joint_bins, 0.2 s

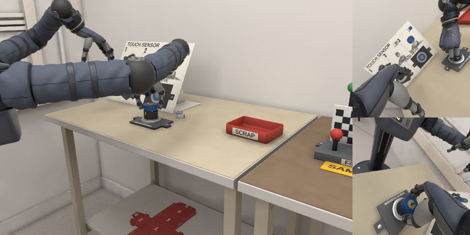R joints 89 20 -81 59 123 -99 -90, 555 -77 918, -1 0 -100, -70 72 1, 51, tips 15 14 124, 23 81 126, 5 80 126, -10 43 56, -22 42 51. L joints 105 45 -70 123 79 -102 74, 458 144 1063, 0 0 -100, -100 0 0, 96, tips 15 12 123, 21 -106 124, 4 -106 125, -13 -107 122, -28 -104 102. Torso joints 577. Base. Camera 30 -1017 1209, 53 79 -30, 82 -57 -3

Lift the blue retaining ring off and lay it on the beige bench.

127 137 130 142 126 143 149 138 128 128 128 128 128 128 128 127 128 128 125 130 128 126 130 128 127 128 128 128 128 128 255 128 128 128 128 128 128 128 128 128 128 128 128 128 128 128 128 128 128 128
